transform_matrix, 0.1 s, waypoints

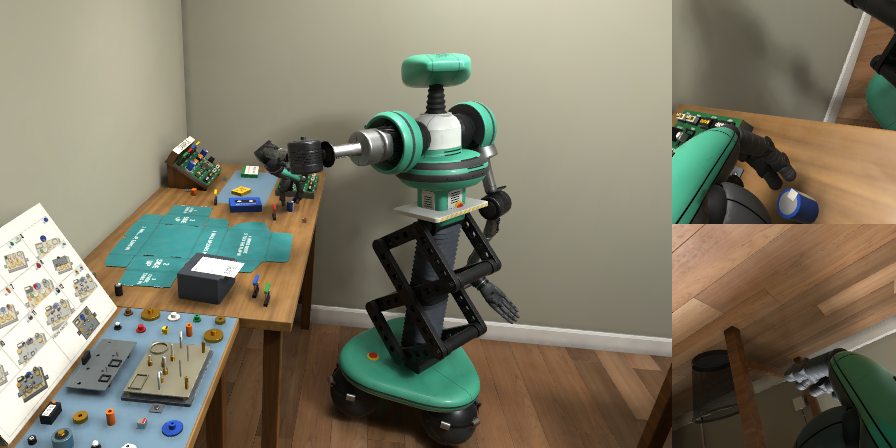R -200 -287 452, -95 32 -1, -20 -63 -75, 96, tips 15 -12 123, 21 106 124, 4 106 125, -13 107 122, -28 104 102. L 397 328 837, 0 1 -100, -8 100 1, 41, tips 15 -19 125, 24 -74 126, 6 -75 125, -10 -41 66, -21 -39 59. Base. Camera -1007 1406 1546, 67 -62 -41, -66 -75 7
right matrix: 0.244 -0.202 -0.949 -0.200 0.711 -0.628 0.317 -0.287 -0.660 -0.751 -0.009 0.452; gripper: 0.096; thumb: 0.015 -0.012 0.123; index: 0.021 0.106 0.124; middle: 0.004 0.106 0.125; ring: -0.013 0.107 0.122; little: -0.028 0.104 0.102
left matrix: -0.997 -0.076 -0.003 0.397 -0.076 0.997 0.010 0.328 0.002 0.010 -1.000 0.837; gripper: 0.041; thumb: 0.015 -0.019 0.125; index: 0.024 -0.074 0.126; middle: 0.006 -0.075 0.125; ring: -0.010 -0.041 0.066; little: -0.021 -0.039 0.059
base: 0.000 0.000 0.000

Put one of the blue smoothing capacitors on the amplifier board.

left matrix: -0.996 -0.090 -0.001 0.397 -0.090 0.996 0.006 0.328 0.000 0.006 -1.000 0.836; gripper: 0.033; thumb: 0.015 -0.025 0.124; index: 0.024 -0.068 0.126; middle: 0.006 -0.070 0.125; little: -0.022 -0.039 0.059
